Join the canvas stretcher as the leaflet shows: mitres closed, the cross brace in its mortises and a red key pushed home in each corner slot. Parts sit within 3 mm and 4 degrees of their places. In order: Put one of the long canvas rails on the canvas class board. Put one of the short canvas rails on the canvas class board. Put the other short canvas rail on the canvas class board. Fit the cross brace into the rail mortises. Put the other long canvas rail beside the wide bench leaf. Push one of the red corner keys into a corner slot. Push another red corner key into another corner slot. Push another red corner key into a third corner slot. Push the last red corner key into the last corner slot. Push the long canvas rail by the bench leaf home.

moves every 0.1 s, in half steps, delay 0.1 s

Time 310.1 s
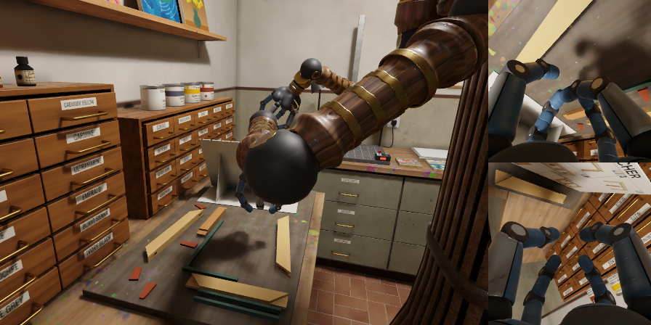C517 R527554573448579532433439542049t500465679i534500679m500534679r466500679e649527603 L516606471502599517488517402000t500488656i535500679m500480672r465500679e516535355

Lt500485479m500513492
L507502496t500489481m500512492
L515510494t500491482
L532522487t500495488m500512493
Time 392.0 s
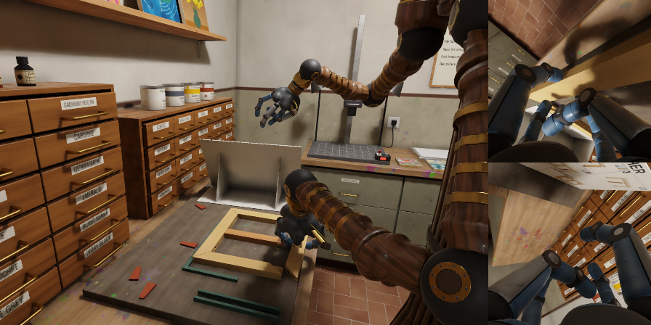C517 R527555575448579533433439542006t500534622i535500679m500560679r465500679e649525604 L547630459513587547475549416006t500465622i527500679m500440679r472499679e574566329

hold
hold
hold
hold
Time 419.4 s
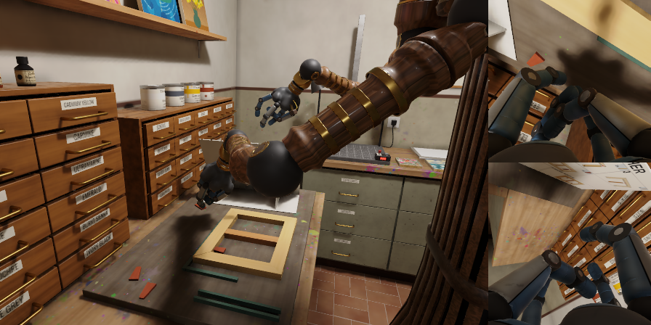C517 R527555575448579533433439542006t500534622i535500679m500560679r465500679e649525604 L466619509462589526571546447000t500467618i520500678m500505657r485500679e517545387

L472498592504516500500e487468589
L477500571504514500500
L486510542
L492518518503504501500t500498503m500510492
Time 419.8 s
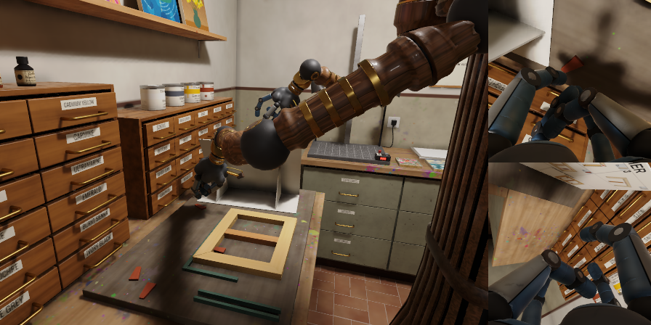C517 R527555575448579533433439542006t500534622i535500679m500560679r465500679e649525604 L461620528466589531565546440000t500468618i520500678m500505657r485500679e514538406

L497520504t500498504
L501514497
L500508496
hold
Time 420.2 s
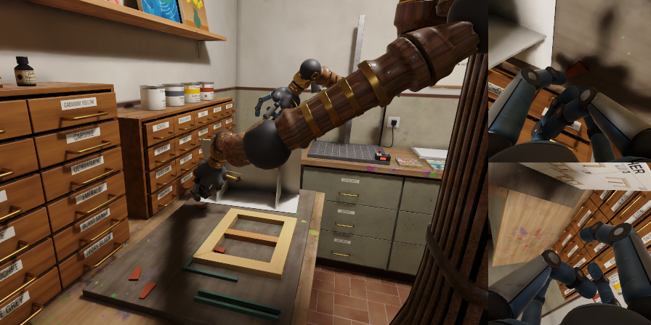C517 R527555575448579533433439542005t500534622i535500679m500560679r465500679e649525604 L460624530466589532565546439000t500467618i520500678m500505657r485500679e515539410

Lt500499502m500510492
hold
Lr495500500
hold
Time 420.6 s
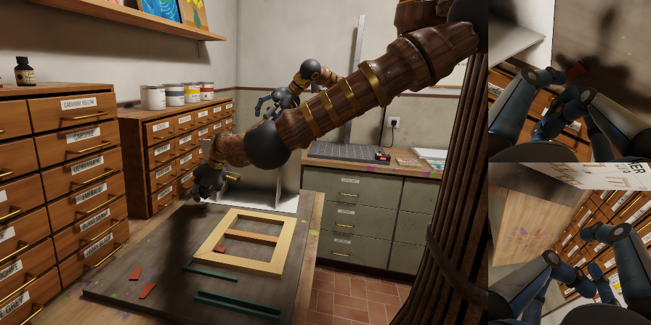C517 R527555575448579533433439542006t500534622i535500679m500560679r465500679e649525604 L460624530466588532565547439000t500467618i520500678m500505657r485500679e515539410

Lt500498503
Lt500498504
hold
hold
hold
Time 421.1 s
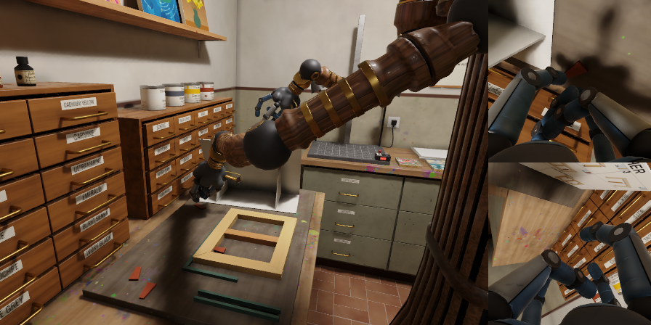C517 R527555575448579533433439542005t500534622i535500679m500560679r465500679e649525604 L460624530466588532565547439000t500467617i520500678m500505657r481500679e515539410

Lt500499502
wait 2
L504500498
L504506498t500498503
L503514496t500498504
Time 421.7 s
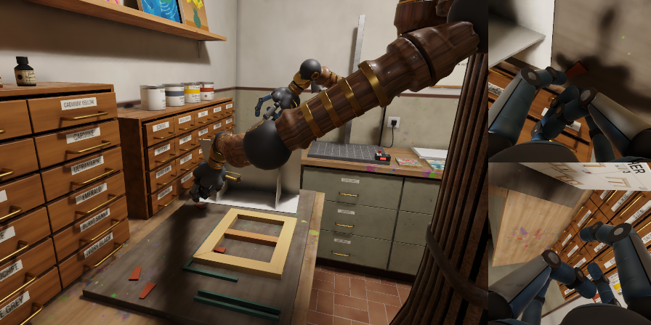C517 R527555575448579533433439542005t500534622i535500679m500560679r465500679e649525604 L460624530466588532565547440000t500467617i520500678m500505657r480500679e515539410

L500518496
L501520497
L503520496
L503516496t500499502
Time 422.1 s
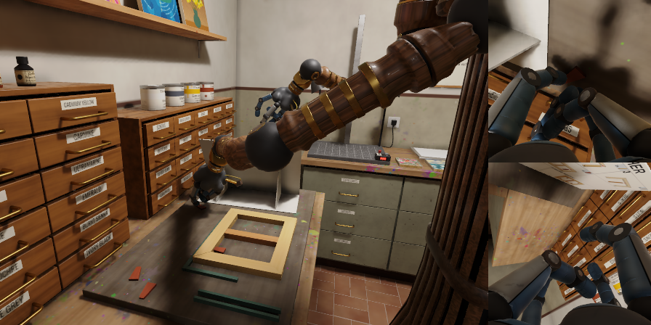C517 R527555575448579533433439542006t500534622i535500679m500560679r465500679e649525604 L460628530466588532565547440000t500467618i520500678m500505657r480500679e516541411

L503508496
L502502499
hold
Lt500499503
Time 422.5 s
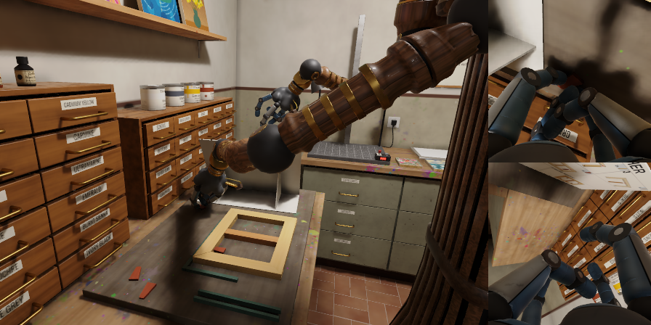C517 R527555575448579533433439542005t500534622i535500679m500560679r465500679e649525604 L460631530466588532565547439000t500467618i520500678m500505657r480500679e517542411

Lt500498504
Li492500499r508500499
Li484500491r516500491
Li484500491r516500491
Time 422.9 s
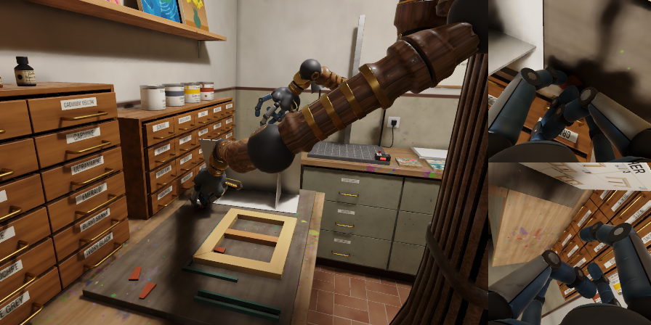C517 R527555575448579533433439542006t500534622i535500679m500560679r465500679e649525604 L460631530466588532565547439000t500467617i519500678m500505657r482500679e517542412

Lt500499502i484500490r516500490
Li485499490r516500490
hold
hold
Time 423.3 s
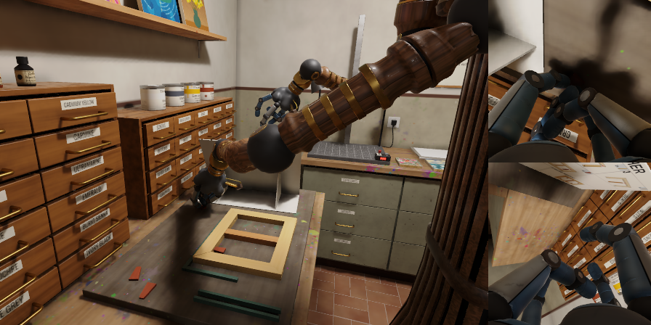C517 R527555575448579533433439542005t500534622i535500679m500560679r465500679e649525604 L460631530466588532565547440000t500467618i513500676m500505657r487500677e517542412

Lt500499503i485500490
Lt500498504
Li485501490
hold
hold
